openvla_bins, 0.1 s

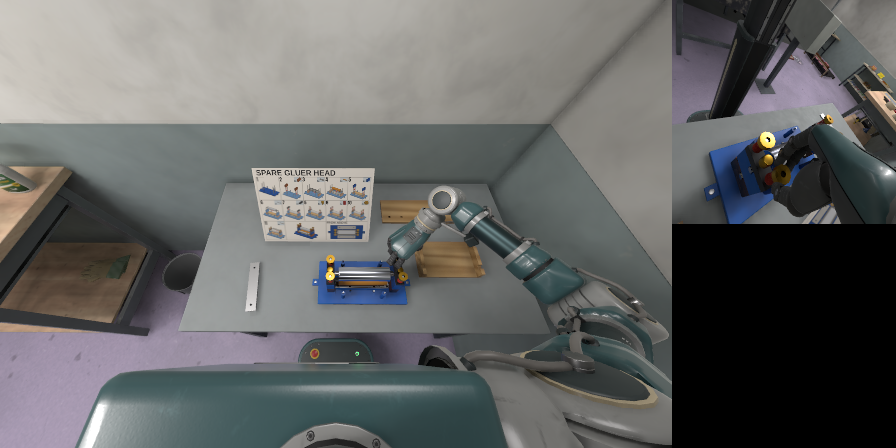R 196 107 674, 1 51 86, -80 52 -30, 16, tips 13 31 123, 24 62 124, 6 63 124, -10 40 62, -21 39 56. Base. Head 0 60. Camera 797, 0 -50 -86

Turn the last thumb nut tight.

128 128 128 128 150 164 0 128 127 129 128 129 128 128 128 128 128 128 127 128 128 127 128 128 128 128 128
